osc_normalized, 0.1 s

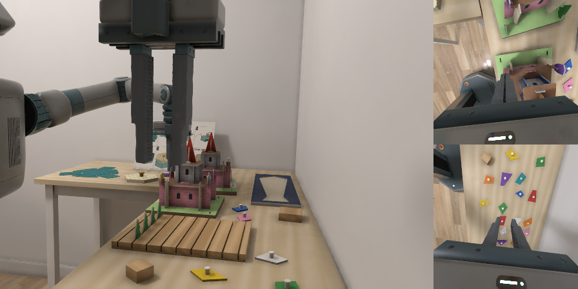R 561 -457 288, 0 0 -100, 96 -27 0, 30. L 513 348 124, 0 0 -100, 98 -21 0, 2. Base. Camera 600 -832 340, 6 99 -11, 100 -6 3

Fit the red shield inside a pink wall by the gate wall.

[0.000, 0.000, 0.000, 0.000, 0.000, 0.000, 0.53, 0.000, 0.000, 0.000, 0.000, 0.000, 0.000, 0.72, 0.000, 0.000, 0.000]
